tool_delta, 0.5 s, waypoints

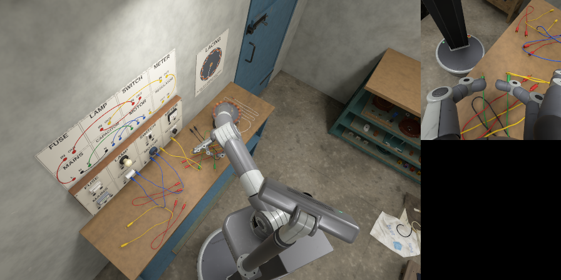R 133 1454 799, -16 73 -67, -99 -14 9, 16, tips 0 -21 158, 30 125 157, 0 19 160, -30 122 159. Base. Camera 2381, 6 85 53, 100 -7 0

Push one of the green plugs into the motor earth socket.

R449488524509511491500t500500500i500500500m500500500r500503497 B500500500
